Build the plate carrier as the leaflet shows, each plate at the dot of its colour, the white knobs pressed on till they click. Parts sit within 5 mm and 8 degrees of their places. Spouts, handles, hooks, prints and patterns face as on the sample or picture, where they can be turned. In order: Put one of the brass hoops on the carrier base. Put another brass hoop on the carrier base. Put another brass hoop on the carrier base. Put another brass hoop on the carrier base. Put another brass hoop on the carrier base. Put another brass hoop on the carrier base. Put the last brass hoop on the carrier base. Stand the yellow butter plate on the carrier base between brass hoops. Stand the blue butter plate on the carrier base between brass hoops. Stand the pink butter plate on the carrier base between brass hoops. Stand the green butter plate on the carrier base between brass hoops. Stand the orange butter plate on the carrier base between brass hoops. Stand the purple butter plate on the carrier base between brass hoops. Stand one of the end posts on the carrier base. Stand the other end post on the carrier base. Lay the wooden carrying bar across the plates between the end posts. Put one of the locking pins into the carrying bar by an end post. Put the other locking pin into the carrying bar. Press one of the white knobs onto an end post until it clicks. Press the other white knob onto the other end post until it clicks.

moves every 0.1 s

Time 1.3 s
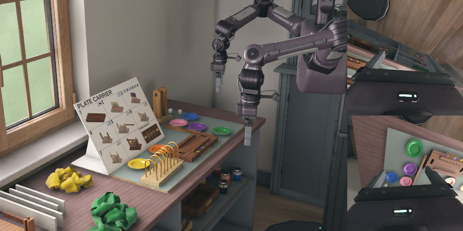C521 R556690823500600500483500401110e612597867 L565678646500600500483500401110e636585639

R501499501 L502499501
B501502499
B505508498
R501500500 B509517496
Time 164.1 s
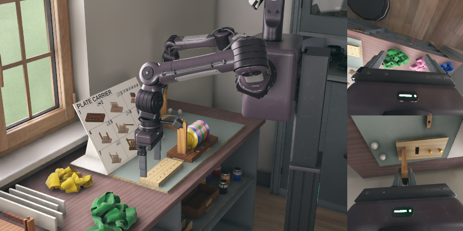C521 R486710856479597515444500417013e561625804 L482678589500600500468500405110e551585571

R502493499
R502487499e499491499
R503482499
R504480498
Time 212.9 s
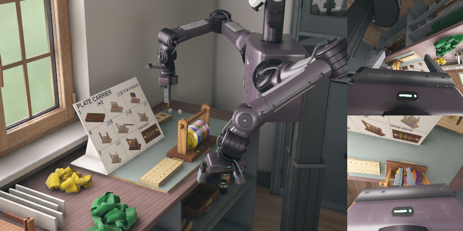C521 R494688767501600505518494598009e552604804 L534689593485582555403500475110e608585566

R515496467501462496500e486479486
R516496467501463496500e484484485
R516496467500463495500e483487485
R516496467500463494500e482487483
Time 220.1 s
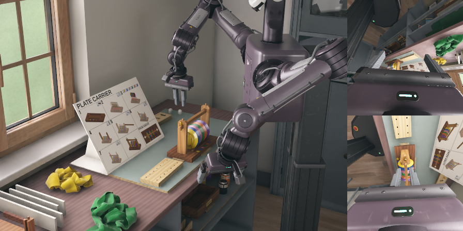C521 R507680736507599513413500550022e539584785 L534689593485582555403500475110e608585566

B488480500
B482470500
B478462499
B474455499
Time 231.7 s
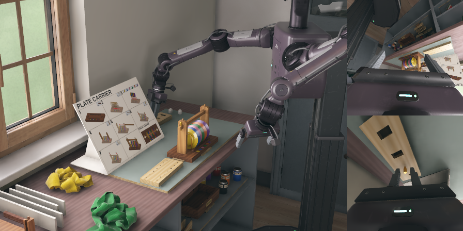C521 R474733835480597485559500419027e557634838 L572689657486582555403500476110e645585629

R502508500
hold
hold
R501499501500500500473
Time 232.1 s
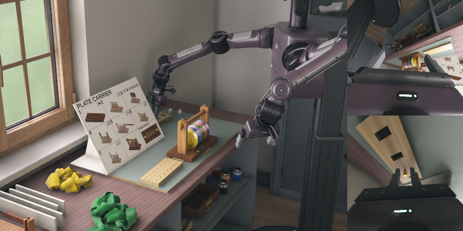C521 R474735835480597485559500419027e557636837 L572689657486582555403500476110e645585629

hold
R502499500
hold
hold
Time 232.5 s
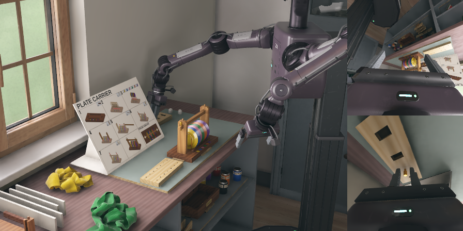C521 R474735835480597485559500419018e557636836 L572689657486582555403500476110e645585629

hold
hold
hold
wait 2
R502494500
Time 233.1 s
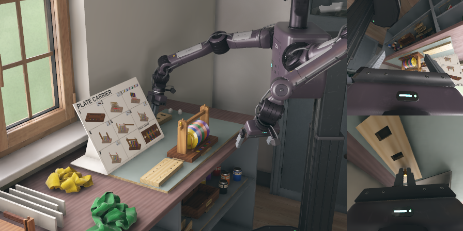C521 R474735835480597485559500419009e557636836 L572689657486582555403500476110e645585629

R502488500
R502482500
R504478499
R509476495500499500500
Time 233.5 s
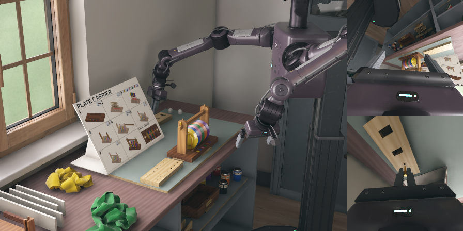C521 R475727835480597485559500419009e559631841 L572689657486582555403500476110e645585629

R517476490500497500500
R527475484500495500500e516479527
R534475478500494500500
R539476475500493499500
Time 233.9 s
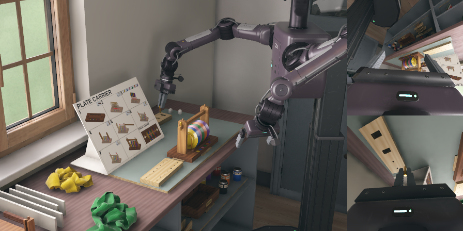C521 R487716826481597485565501424009e567622853 L572689657486582555403500476110e645585629

R541475473499493499500
R541475473499493499500
R541476473500493499500
R541476473500492500500e516489511
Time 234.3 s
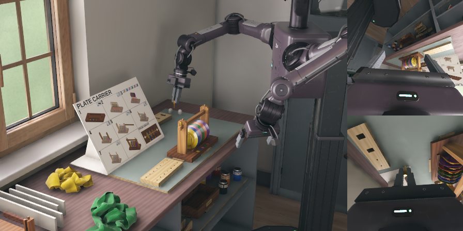C521 R504705814483597482573501432009e577618862 L572689657486582555403500476110e645585629

R541476473499492500500
R542476473499493499500
R542475473500493499500
R541476473500492499500
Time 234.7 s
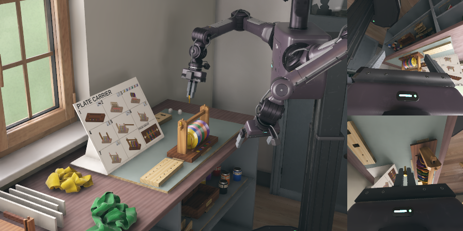C521 R522694802485597480580501440009e584615866 L572689657486582555403500476110e646585630

R540478474499492499500
R537483476499493499500
R532490479500494500500e501494501
R523499486500496500500
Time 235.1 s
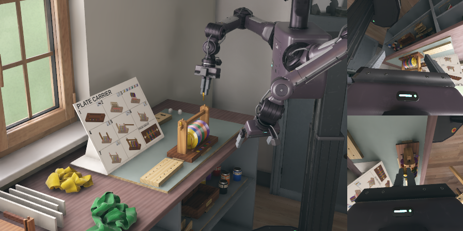C521 R537688792486597479586501448009e587612867 L572689657486582555403500476110e645585629

R513507491
R507510496499499499500
R503508500
R501504501
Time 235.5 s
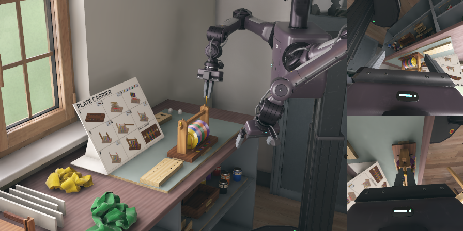C521 R539692790488597478586499449009e586613867 L572689657486582555403500476110e645585629

R501501501
hold
hold
hold
hold
R501500501
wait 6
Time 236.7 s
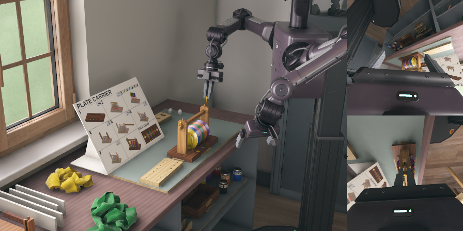C521 R539692790488597478586499449009e586614867 L572689657486582555403500476110e645585629

R500505501500500501500
R500510501
R500509500
R499506498500499501500
